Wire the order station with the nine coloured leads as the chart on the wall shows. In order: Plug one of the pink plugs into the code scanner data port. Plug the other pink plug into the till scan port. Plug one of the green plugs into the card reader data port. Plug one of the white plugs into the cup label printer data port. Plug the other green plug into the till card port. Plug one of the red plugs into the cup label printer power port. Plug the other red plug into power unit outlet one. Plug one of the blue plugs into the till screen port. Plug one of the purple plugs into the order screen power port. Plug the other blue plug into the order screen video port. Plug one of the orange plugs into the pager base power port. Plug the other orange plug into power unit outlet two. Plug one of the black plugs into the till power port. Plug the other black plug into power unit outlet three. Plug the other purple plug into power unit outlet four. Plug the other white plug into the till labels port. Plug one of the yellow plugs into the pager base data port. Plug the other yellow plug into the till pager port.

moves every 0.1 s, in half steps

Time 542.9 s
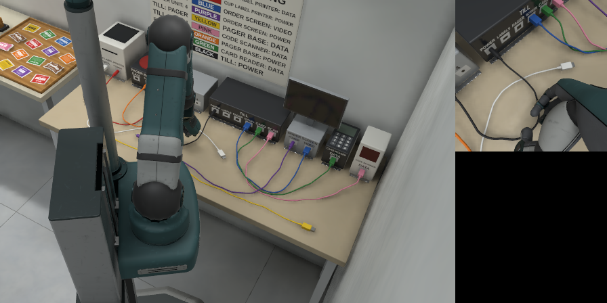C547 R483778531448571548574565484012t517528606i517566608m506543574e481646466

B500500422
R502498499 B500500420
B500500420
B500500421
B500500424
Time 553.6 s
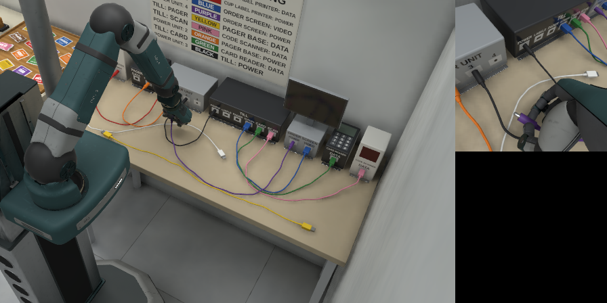C547 R473784545454582535586551492000t518535606i519555608m507546563e447653486

R545502531491544516500
R544512546490540514500
R539518556491534512500
R532520554495526508500
R524518542496518506500
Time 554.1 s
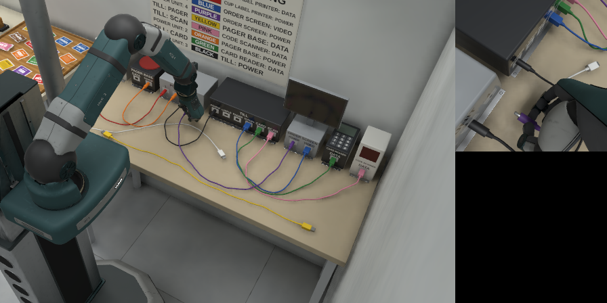C547 R485787558458579546567561457000t518535606i519555607m507546563e452664493

R513510523497510503500
R505502507500504500500
Rt502517491i503484489
Rt501513493i502487492m500500499
Rt501508496i502491495
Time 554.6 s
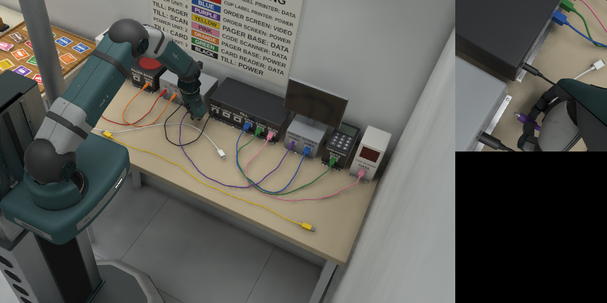C547 R487788561459578547564561454000t518535606i519555608m507546562e453668495

Rt501507496
Ri500491495
Rm500500501
hold
R501500504498498501500
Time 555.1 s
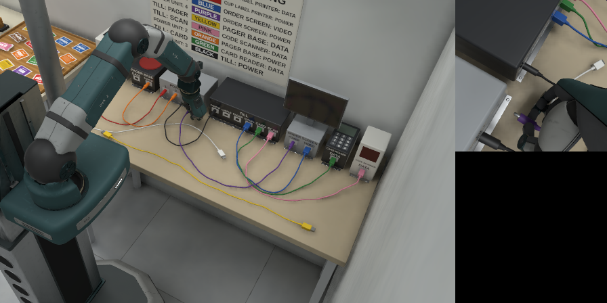C547 R487788561459578547564561454001t518535606i519555608m507546562e453667495

R506502511498496501500
R507506514496494501500
R507506514496494501500
R507504514498496501500
R507502514
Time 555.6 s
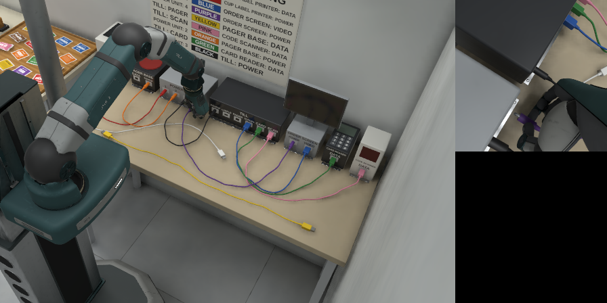C547 R488789565456579543566561455001t518535606i519555608m507546563e454672497

R507500512
R506494511
R505496507
R501500504
R499504503500498500500
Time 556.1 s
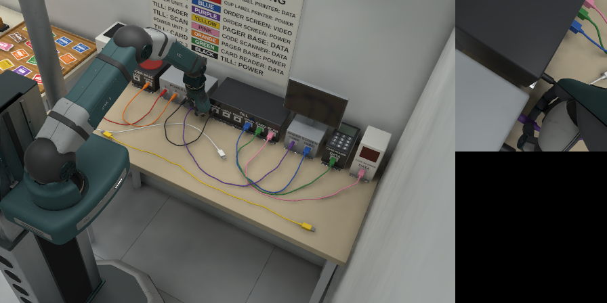C547 R490789567456579543566561455001t518535606i519555608m507546563e454674497

R499506503t501510495i502490493
R500506500500500500500t502512494i503488492
R502504499t502514492i503486490
R504498499t502516491i502484489
R504496499t502514493i503486491
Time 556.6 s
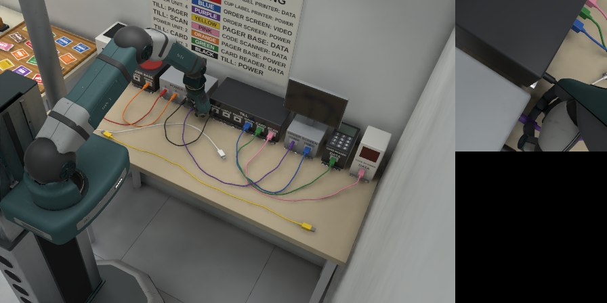C547 R490790567456579543566561456000t517535606i519555608m507546563e455674498

R502494499t503515491i504485489
R498494501t503515492i503485490
Rt503516491
R501502502t503517490i504483488
R501504504t502514493i503486491
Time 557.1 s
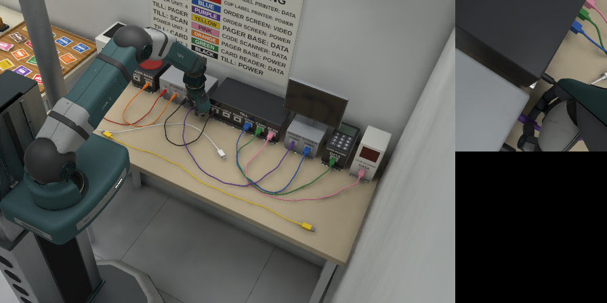C547 R490789567456579543566561455000t518535606i519555608m507546563e454674498

R502502506
Rt502515491i503485489
Rt503517490i504483488
Rt503518489i504482487
hold
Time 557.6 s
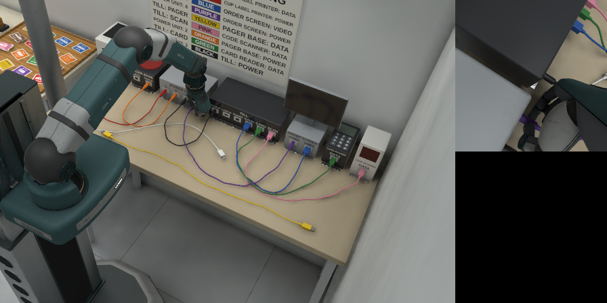C547 R490789567456579543566561455000t517535606i519555608m507546563e455674498

hold
R504500505
R506498506
R507498508
R505498509
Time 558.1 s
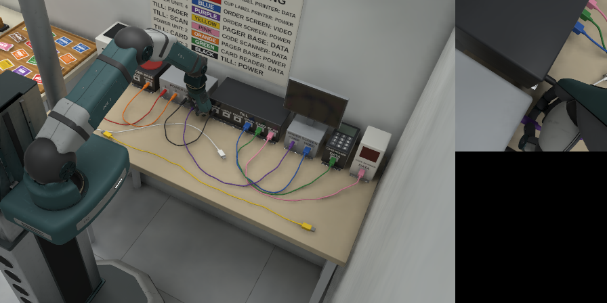C547 R490789568456579542566561455000t517535606i519555608m507546563e455675498

R505498509
hold
hold
R504498511
R505498515
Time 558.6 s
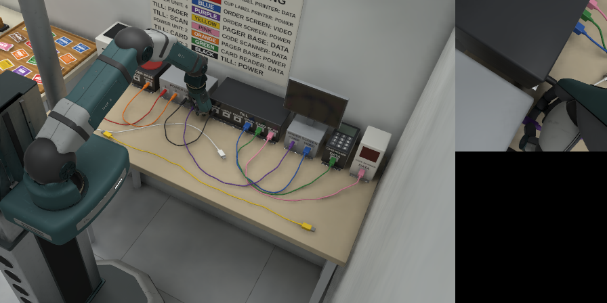C547 R491789568456579542566561455000t516536605i519555608m507546563e455675498

R506498517
R509498518
hold
hold
R501502502500500500500
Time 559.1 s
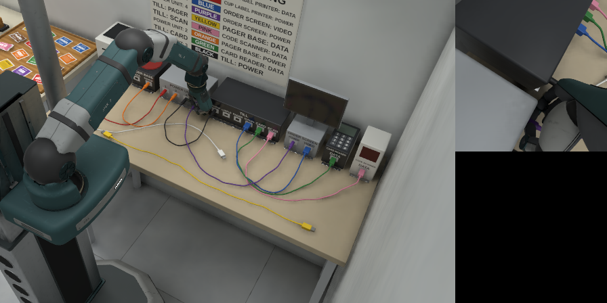C547 R491789569456579543566561455000t516536605i519555608m507546563e455676499

hold
hold
hold
R500500500500500500500
hold
hold
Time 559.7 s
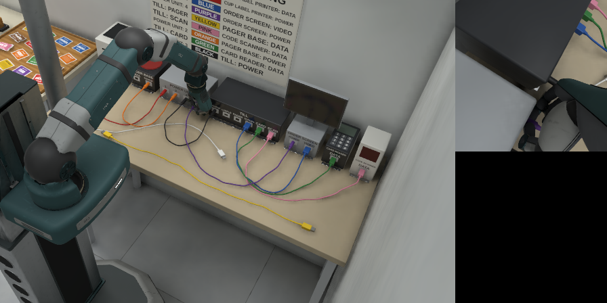C547 R491789569456579543566561455000t517535605i519555608m507546563e455676498

hold
R500500500
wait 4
Rt501511495i502489494
Rt500501500i500499500
Rt500498500i500502500
Rt500496501i499504500
Rt500492500i499510499m500499502
Rt500491501i498511499m500499505
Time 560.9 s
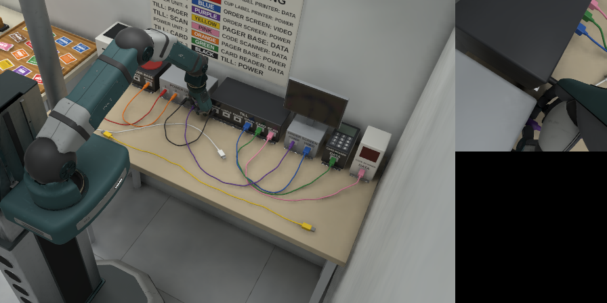C547 R491789569456579543566561455010t517529606i518562608m507545564e455676498

Rt501494500i499507500m500499506
Rt501500500m500500506
Ri500499500m500500506
Ri500499500m500499505
hold
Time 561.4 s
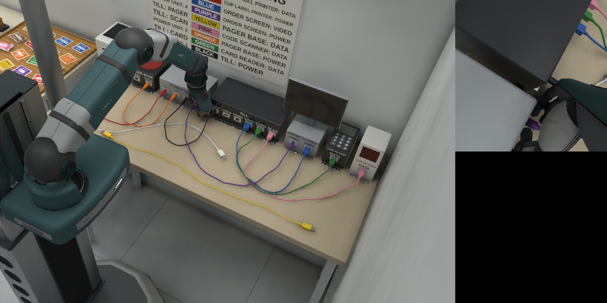C547 R491789569456579543566561455013t518527606i517566608m507544573e455676498

hold
Rm499500501
hold
R502500499500498500500m500500501
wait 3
R509480497500502500500
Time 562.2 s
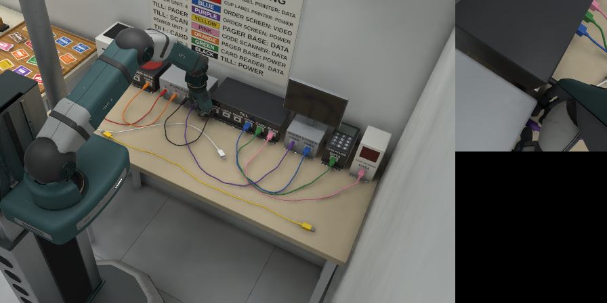C547 R491789569456579542566561456012t518528606i517566608m506543574e455676498

R517460494500504500500
R519438487500504500500
R518422481500504500500
R515404477500504500500
R514392474500504500500
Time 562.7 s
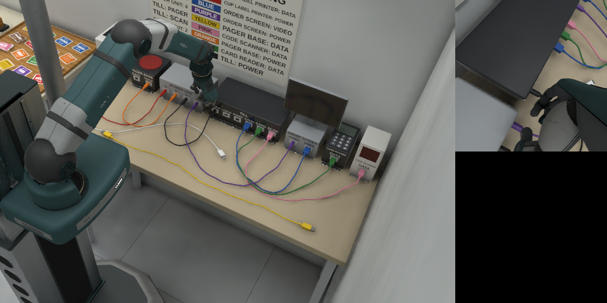C547 R496772565458579544564561453012t518528606i517566608m507543574e454665492

R514384469500506500500
R518386462498508501500
R529410439498512501500
R542442417498516501500
R548486404498518501500
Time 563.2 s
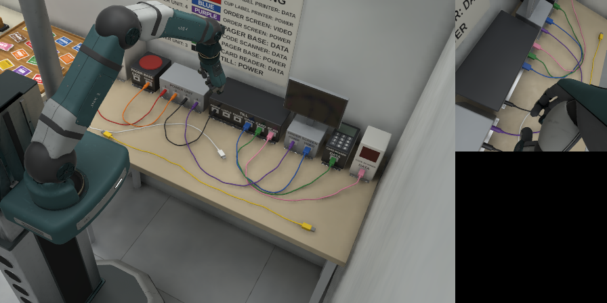C547 R503746551463579548559561447012t518528606i517566608m507543574e451649478

R549526406500518500500
R538570429500514500500
R524598453500510500500
R514604469500508500500
R513596476500506500500
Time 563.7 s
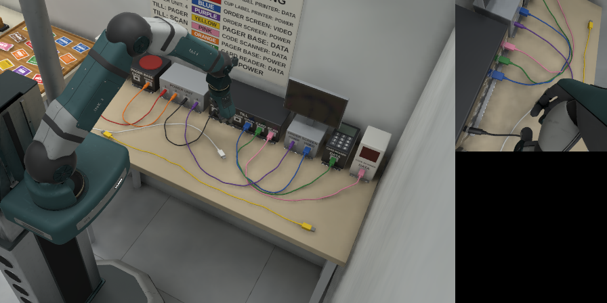C547 R512765535469579552553561440012t518528606i517566608m507543574e458652475

R510580480500504500500
R507562485
R503534490500502500500
R501510496
hold
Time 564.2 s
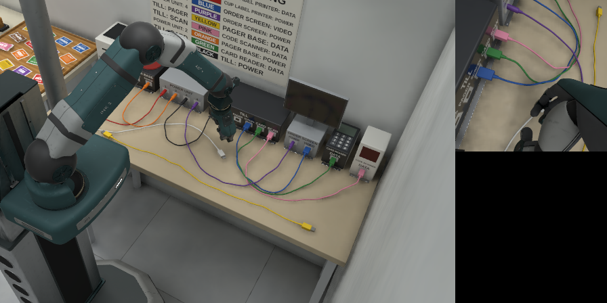C547 R513778531469579553551561439012t518528606i517566608m507543574e463658477

hold
hold
B500500494
B500500487
B500500487
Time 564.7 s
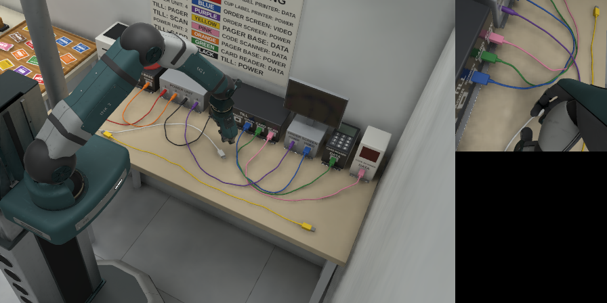C547 R515778528471579554550561438012t518528606i517566608m507543574e464658476

R502500499 B496500494
B486500499
B473500501
B467500501
B473500501
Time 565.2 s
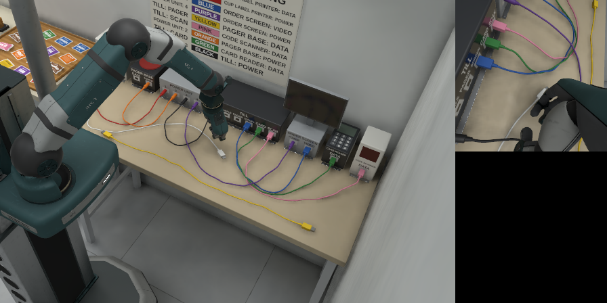C547 R506778534471579554549560437012t518528606i517566608m507543574e456658480

hold
hold
hold
hold
hold
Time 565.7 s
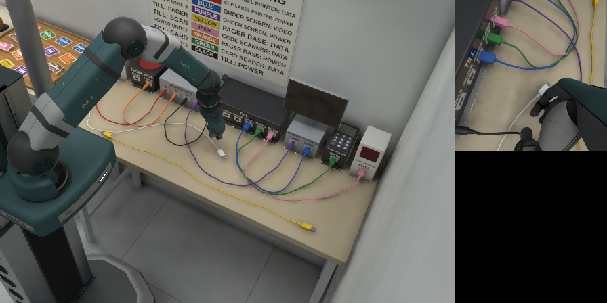C547 R505778534471579554549560437012t518528606i517566608m507543574e453658481

hold
hold
hold
R498498501
R500488500
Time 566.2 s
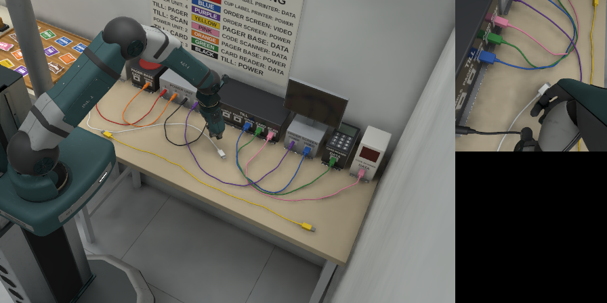C547 R505778534471579554549561438012t518528606i517566608m507543574e453658481

R500474500
R499466498
R499464498
R500478500
R500492500
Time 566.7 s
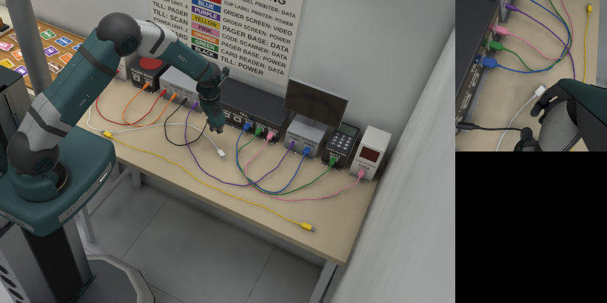C547 R505771534471579554549561438012t518528606i517566608m507543574e451654479

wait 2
Rt500500501i500501502
Rt500494509i498509511
Rt500480517i497524517
Rt499469516i498532514
Rt499469508i500526505
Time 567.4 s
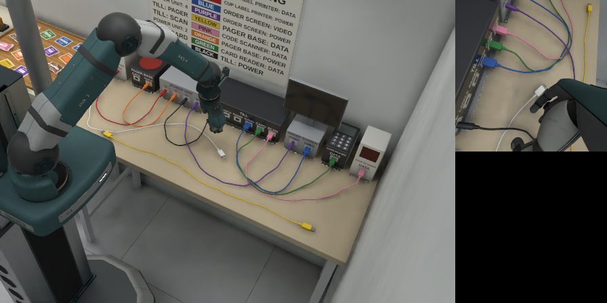C547 R505771534471579554549561438041t518510622i514589625m507543574e451654479

Rt499478501i501513500
Rt498489498i500507498
Rt498495499i500504499
Ri500502499
hold
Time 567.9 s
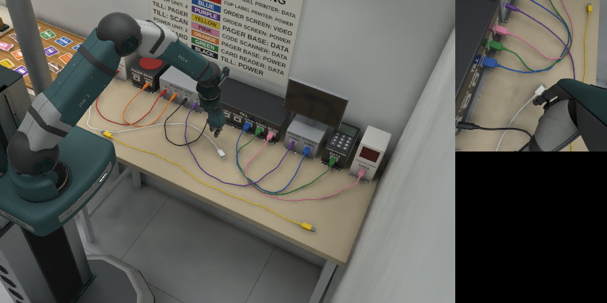C547 R505771534471579554549561438071t515488623i515603624m507543574e451654479

R501500497498510505500t500516501i500487501
R504504492490530514500t500512502
R507510489485544518500t500514501i500489500
R508514487482550519500t500510500i500491500
R506516487480552520500t500510500i500489500
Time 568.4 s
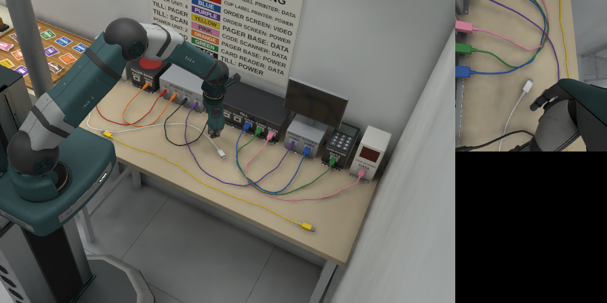C547 R506773531478582553516557419045t515505625i515587626m507543574e454658481

R506518487477552519500t500510500i500489500
R506518487474550516500t500510500i500490500
R509516488471548515500t500509500i500488500
R509516488471548513500t500509500i500494500
R507518489468548512500t500509500i500494500
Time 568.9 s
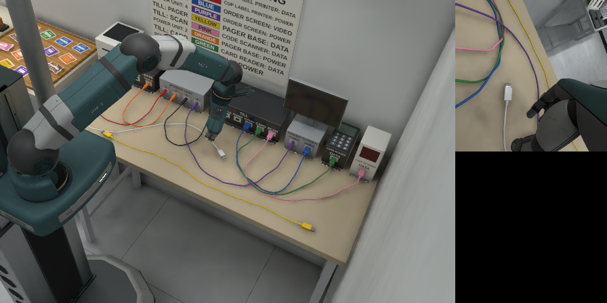C547 R509778527488591539469534411024t515519625i515572626m507543574e461671486

R507518491465548510500t501507499i501490498m500500499
R508520493465546508500t500503500i500498500m499500500
R508522493464542507500t501509498i501491498m500500499
R507526495463540505500t499500500i499503501m500500501
R505522496471530502500
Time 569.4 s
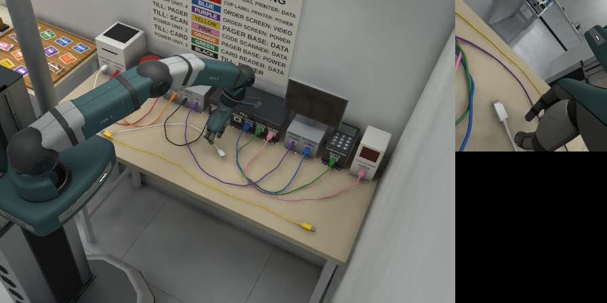C547 R511784525492599510434502425013t515527624i516565625m506543574e467694491

Rt499497501i499505501
hold
R500500500500500500500
hold
hold
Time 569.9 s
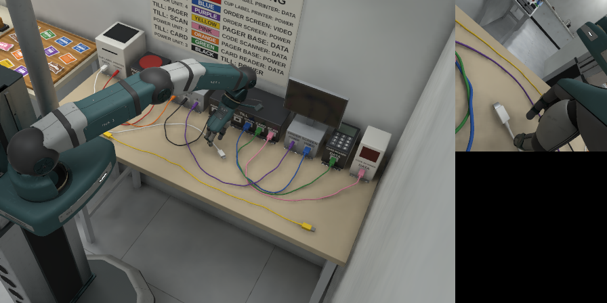C547 R511785524492599507431500427017t515525625i515569626m506543575e467701492

hold
R510502486500502500500
R521508475500506500500
R524516472500508500500
R521522475500506500500
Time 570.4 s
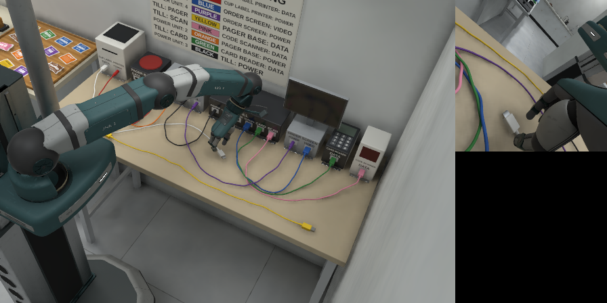C547 R515787520492599507428500430017t515525625i515569626m506543575e469703489

R512524485
R504522494
R500520500
R500516500
hold
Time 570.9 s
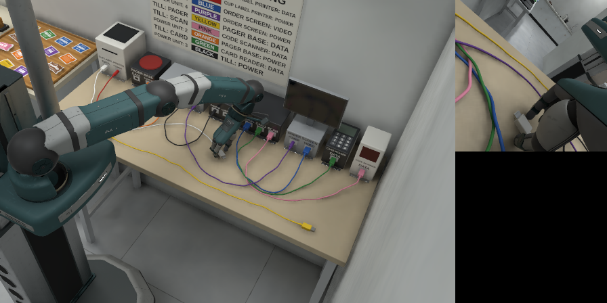C547 R516792518492599508428500431017t515525625i515569626m506543575e471709488

R500504500t500499500
Ri500501500
Rt501499500
Rt501506500i501494500
Ri500494500
hold
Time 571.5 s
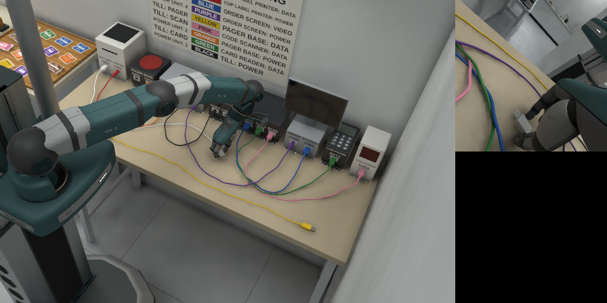C547 R516792518492599508428500431015t515526625i515568626m506543575e471709488

Rt500505500i501493500
Rt500505500i501493500
Rt500505500i501493500
Rt500505500i501491499
R503504501501500497500t500504499i501493498m500500499
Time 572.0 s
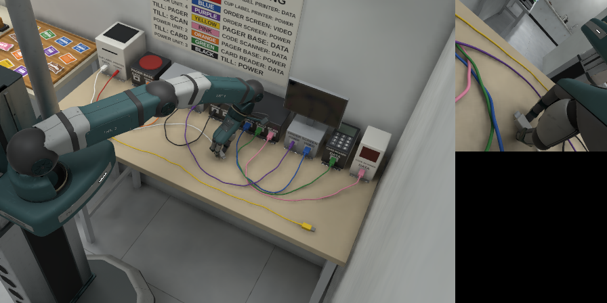C547 R516792518492599507428499431006t515533625i515562627m506543575e470709488

Rt501508497i502489496m500500497
R500506500t501512495i503485494
R500504500500500500500t501513495i502487495m500500497
R502498499t501514496i502487496m500500497
R502492499t502513496m500500497
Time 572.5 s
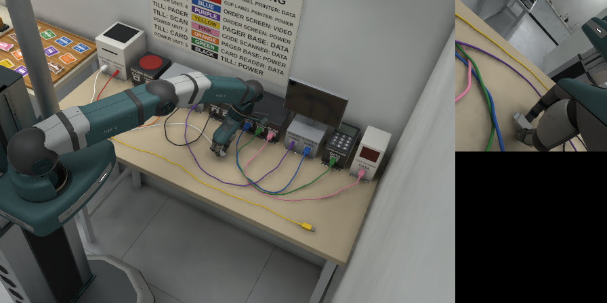C547 R516792518493599508428500431004t515533624i516560625m507544571e470708488

R500484500m500500497
R500478500
R500474500m500500497
R500474500
R499482498
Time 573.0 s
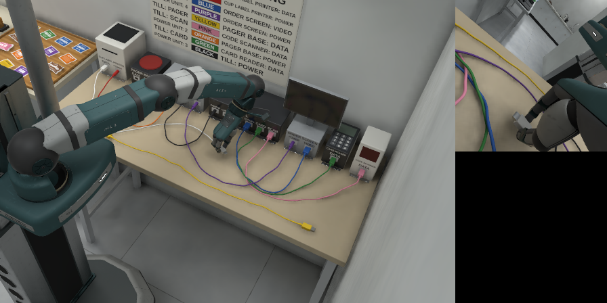C547 R516786518493599508428500431004t515533624i516560626m507544567e470703488

Rm500500497
hold
hold
R500498500502500499500m500501498
R501488497513494489500
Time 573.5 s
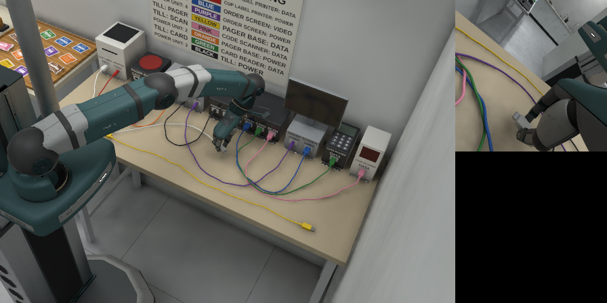C547 R516785518493599508428501431004t515533624i516560626m507544564e470702488

R502480495525488480500
R503476490531486474500
R505480490533484469500
R507484491533482467500
R507486491530482466500
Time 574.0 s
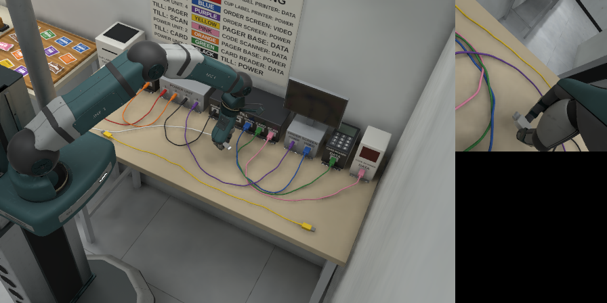C547 R519781517514592535443537427005t515533624i516560626m507545563e464671481

R507488491528482465500
R507492491525484468500
R504494494516490479500
R502498499505496492500
R501500502
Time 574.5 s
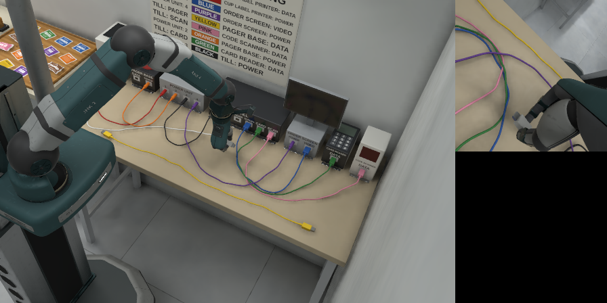C547 R521778516529580553462560430005t515533624i516560626m507545563e459659475

hold
B499500500
B491500500
B476500500
B461500501
